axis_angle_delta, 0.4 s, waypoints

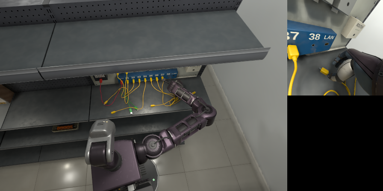R 483 -484 1103, 26 4 -96, 39 -92 7, 25, tips 12 20 104, 17 58 106, 3 58 105, -10 59 102, -23 60 92. Base. Camera -32 -100 2001, 48 -13 -87, -28 -96 -1

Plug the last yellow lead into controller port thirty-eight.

position: 1.9 0.4 -3.9; rotation: -0.03 -0.73 0.68 0.1; gripper: 2.5; thumb: 0.1 0.0 -0.1; index: 0.0 0.0 0.0; middle: 0.0 -0.1 0.0; little: 0.0 0.0 0.0
base: 0.0 0.0 0.0
